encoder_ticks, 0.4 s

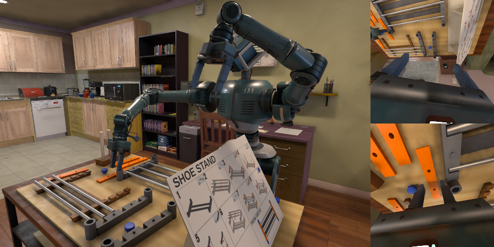R joints 93 51 -112 76 -89 59 -155, 581 -356 54, 24 1 -97, -3 100 0, 38. L joints 115 22 -78 66 -82 100 -152, 557 100 420, 29 -18 -94, 35 93 -7, 110. Torso joints 385. Base. Camera 1092 443 436, -77 -60 -20, -62 79 0
3112,2624,779,2916,1034,2725,285,38,3357,2295,1164,2796,1116,3181,321,110,385,0,0,2048

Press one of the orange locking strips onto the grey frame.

3085,2609,780,2887,1033,2703,276,38,3357,2295,1164,2796,1116,3181,321,110,384,0,0,2048
